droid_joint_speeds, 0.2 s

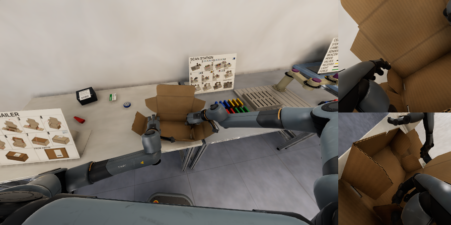R joints 73 58 -113 90 -12 12 55, 563 -111 47, 35 0 -94, 0 100 0, 0, tips 17 35 107, 24 50 108, 6 45 62, -14 43 56. L joints 14 41 -62 120 -19 -81 85, 475 99 78, 22 4 -98, -96 -19 -22, 96, tips 17 35 107, 32 -128 108, 6 -129 109, -20 -129 106. Torso joints 714. Base. Head 4 50. Camera 126 5 665, 65 4 -76, 6 -100 0

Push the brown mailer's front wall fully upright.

[0.00, 0.00, 0.00, 0.00, 0.00, 0.00, 0.00, 1.00, 0.000, 0.000, 0.000, 0.000, 0.000, 0.000, 0.000, 0.000, 0.000, 0.000, 0.000, 0.000, 0.02, -0.02, 0.01, -0.07, 0.01, 0.04, 0.00, 0.00, 0.000, 0.000, 0.000, 0.000, 0.000, 0.000, 0.000, 0.000, 0.000, 0.000, 0.000, 0.000, 0.000, 0.000, 0.000, 0.00, 0.00, 0.00]
